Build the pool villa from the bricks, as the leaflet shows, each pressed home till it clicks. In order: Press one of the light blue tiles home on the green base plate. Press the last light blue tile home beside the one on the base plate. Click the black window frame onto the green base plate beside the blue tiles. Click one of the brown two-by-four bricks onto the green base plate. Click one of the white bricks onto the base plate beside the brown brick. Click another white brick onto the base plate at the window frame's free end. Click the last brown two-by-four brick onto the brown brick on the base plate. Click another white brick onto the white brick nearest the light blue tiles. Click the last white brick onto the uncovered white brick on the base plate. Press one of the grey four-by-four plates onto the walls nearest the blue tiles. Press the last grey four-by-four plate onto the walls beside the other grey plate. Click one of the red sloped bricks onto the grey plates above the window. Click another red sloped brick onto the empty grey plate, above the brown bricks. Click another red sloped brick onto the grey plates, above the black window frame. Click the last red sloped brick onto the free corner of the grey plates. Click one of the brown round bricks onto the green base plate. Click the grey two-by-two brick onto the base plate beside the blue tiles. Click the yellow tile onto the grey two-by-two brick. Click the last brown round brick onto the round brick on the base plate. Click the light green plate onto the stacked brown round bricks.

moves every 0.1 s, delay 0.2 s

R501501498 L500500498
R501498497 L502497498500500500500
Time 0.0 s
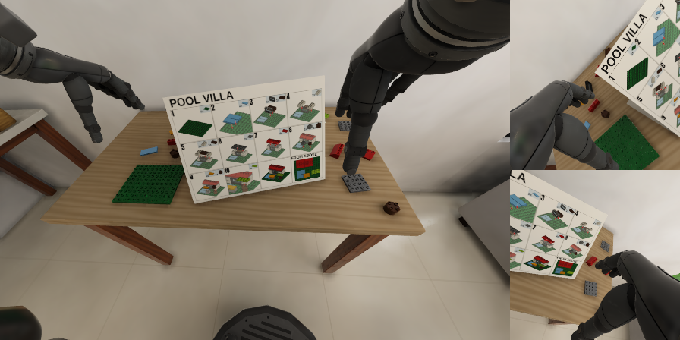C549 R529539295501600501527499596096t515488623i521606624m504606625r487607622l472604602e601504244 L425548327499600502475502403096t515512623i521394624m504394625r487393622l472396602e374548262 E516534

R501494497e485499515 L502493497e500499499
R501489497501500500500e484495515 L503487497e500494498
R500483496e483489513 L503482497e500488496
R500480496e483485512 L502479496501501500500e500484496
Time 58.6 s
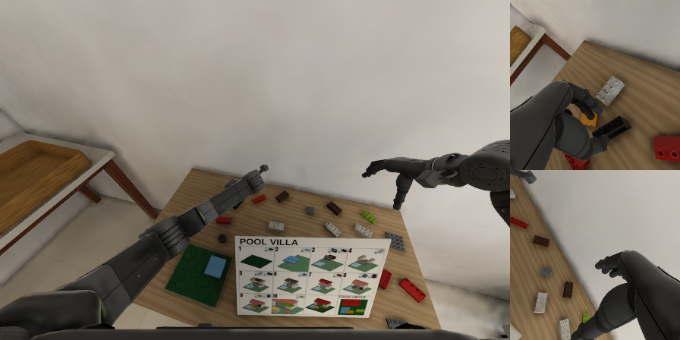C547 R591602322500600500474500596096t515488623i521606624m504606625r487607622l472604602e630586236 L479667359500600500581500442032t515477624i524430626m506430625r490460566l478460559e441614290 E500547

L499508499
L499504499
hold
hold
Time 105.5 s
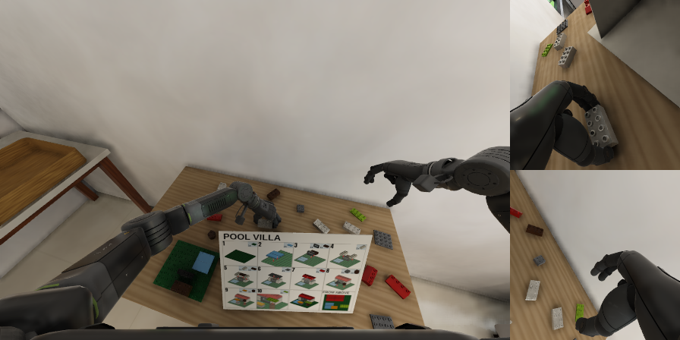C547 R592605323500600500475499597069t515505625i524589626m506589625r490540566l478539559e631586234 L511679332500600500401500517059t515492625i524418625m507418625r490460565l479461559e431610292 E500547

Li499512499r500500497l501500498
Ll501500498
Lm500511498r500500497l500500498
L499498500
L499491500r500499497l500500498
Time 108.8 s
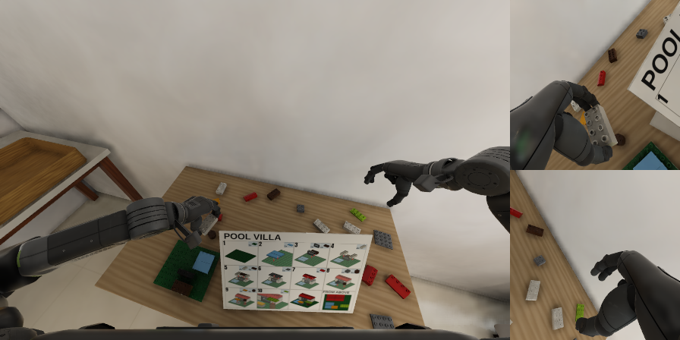C547 R593605323500600501475499597069t515505625i524589626m506589625r490540566l478539559e631586234 L460633310500600501451501413058t514491625i523418625m506418625r490458556l478459551e375590261 E500547

L478530491500486500500
L487533495500492500500e498503486
L494530499e502506494
L499523501500499500500e503508498
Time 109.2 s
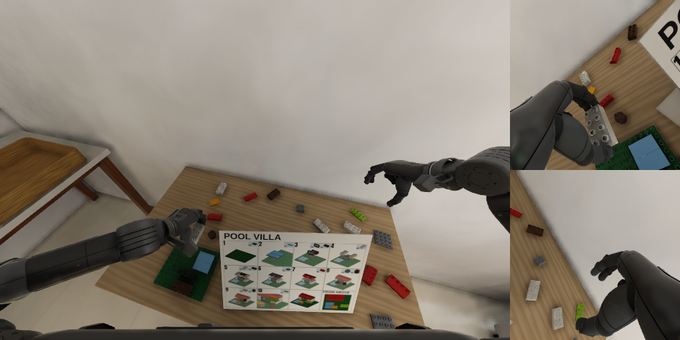C547 R593605323500600501475499597069t515505625i524589626m506589625r490540566l478539559e631586234 L450642306500600500472500404058t515491625i523418625m506418625r490457556l478459551e370587251 E500547

L500516500
L497502497
L493493492
L484497483500501500500
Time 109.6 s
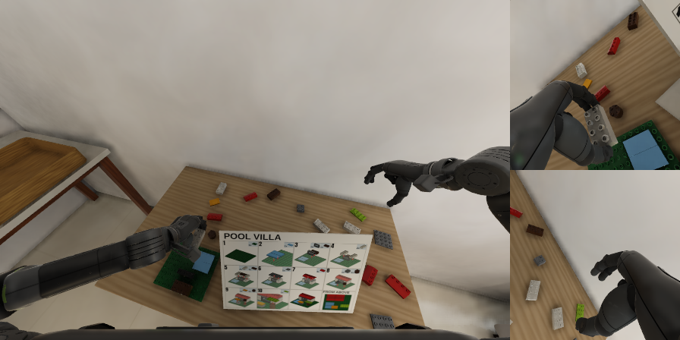C547 R593605323500600501475499597069t515505625i524589626m506589625r490540566l478539559e631586234 L449650306500600500474500403058t515491625i523418625m506418625r490457556l478459551e371590249 E500547

L476507474
L472514468500501500500
L472517468500501500500
L472518469
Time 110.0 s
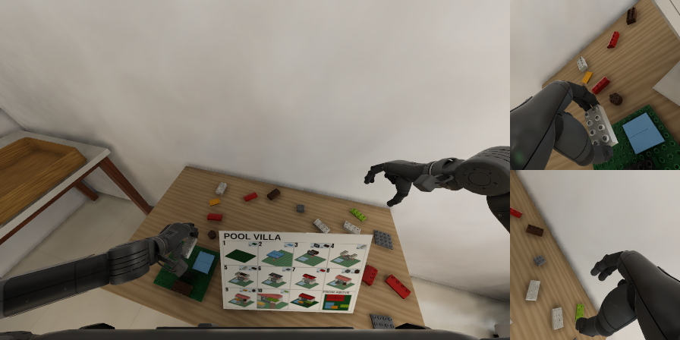C547 R593605323500600501474499597069t515505625i524589626m506589625r490540566l478539559e631586234 L442651297500600500473500404058t515491625i523418625m506418625r490457556l478459551e367581243 E500547

L473518471499501500500
L478518476499502500500
L484516483
L490514490
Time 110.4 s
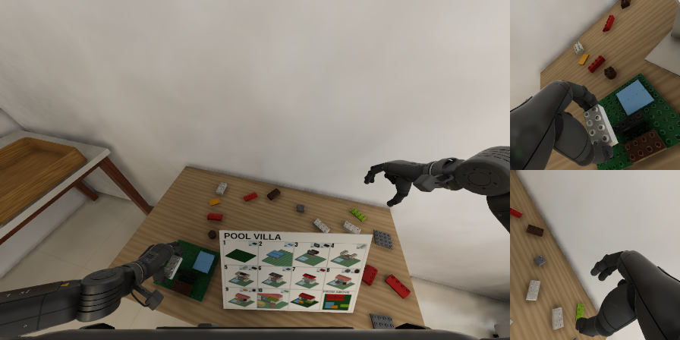C547 R593605323500600501475499597069t515505625i524589626m506589625r490540566l478539559e631586235 L431658284500600500472500404058t515491625i523418625m506418625r490457556l478459551e363567236 E500547

L495511495
L499506499
hold
L500500501
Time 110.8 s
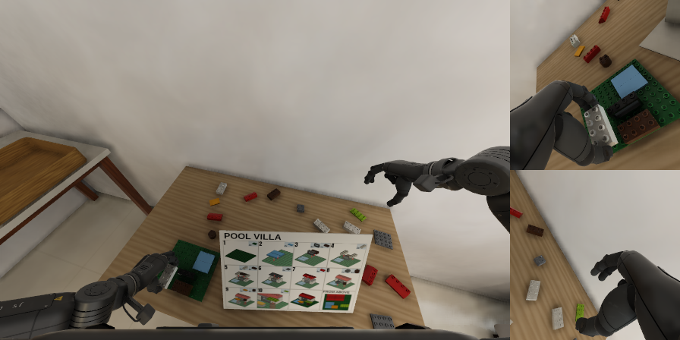C547 R593605323500600501475499597069t515505624i524589626m506589625r490540566l478539559e631586235 L427664280500600500471500404058t515491625i523418625m506418625r490457556l478459551e362566235 E500547

hold
L499500501
L498503503
L497508506
L498514505
L499517503
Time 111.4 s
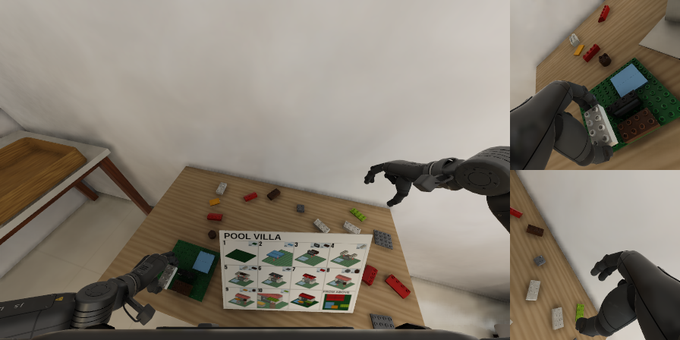C547 R593605323500600501475499597069t515505625i524589626m506589625r490540566l478539559e631586235 L427665280500600500471500404058t515491625i523418625m506418625r490457556l478459551e362566235 E500547

L499519500
L500518500
L501514501
L501509501
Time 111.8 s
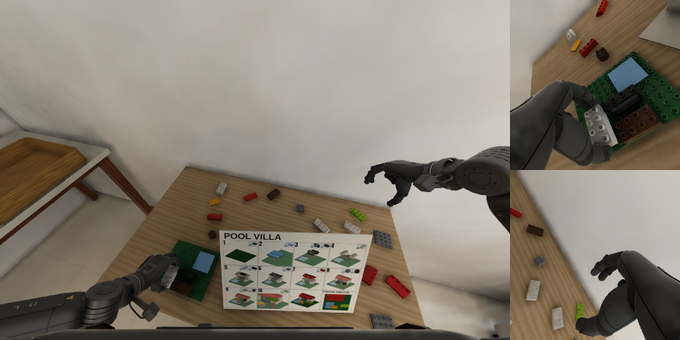C547 R593605323500600501475499597069t515505625i524589626m506589625r490540566l478539559e631586235 L426672281500600500471500404058t515491625i523418625m506418625r490457556l478459551e364572235 E500547

L501505500
L500503500t500479497i500511499
L500502501
hold
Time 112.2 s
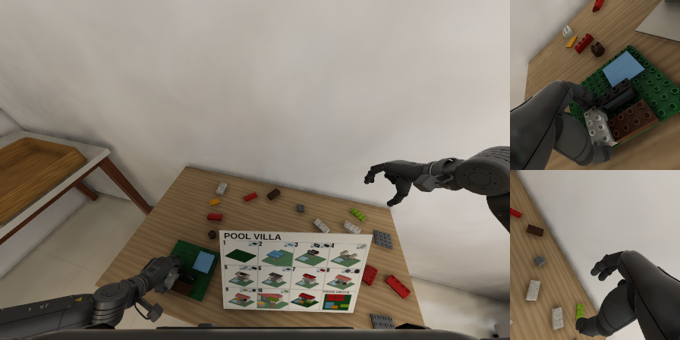C547 R593605323500600501475499597069t515505625i524589626m506589625r490540566l478539559e631586235 L426676281500600500471500404058t515491625i523418625m506418625r490457556l478459551e365576235 E500547

hold
L500500501t500484499i499508499m500508499
L500499501t500494500i500503500m500503500
L500498501500500500500t500501500i500499500m500499500
L500496501t500501500i500499500m500499500
L500491500t500501500i500498500m500498500
L500487500t500502500i500497500m500498500
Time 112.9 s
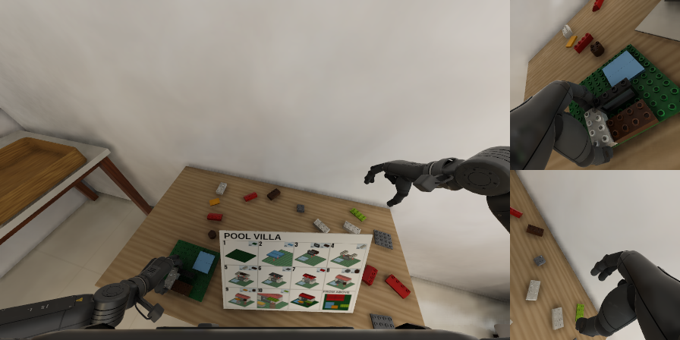C547 R593605323500600501475499597069t515505625i524589626m506589625r490540566l478539559e631586235 L426676281500600500471500404060t514493624i524418625m506418626r490457556l478459551e365576234 E500547

L500487501t500504500i500496500m500496500
L500489500t500502500i500496500m500496500r500501502l500501501
L497491492496500501500t501500500r500500504l501503503
L494492483493500502500r500501504l501502505
